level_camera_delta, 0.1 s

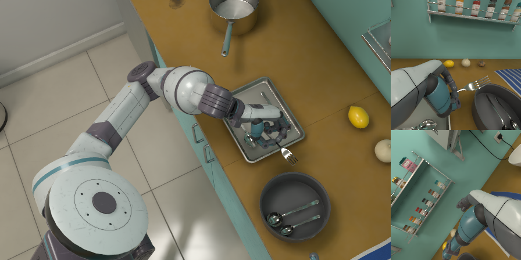R 262 1244 189, 20 10 98, 97 9 -20, 119, tips 21 -14 152, 30 130 154, 6 130 155. L 137 1390 577, 32 80 -50, -85 0 -53, 0, tips 24 -47 133, 28 -66 133, 9 -56 78. Camera 1525, -7 91 41, 100 8 0

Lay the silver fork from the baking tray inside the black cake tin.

R500500500 L513500450500496500500t502487493i502510495m500501500
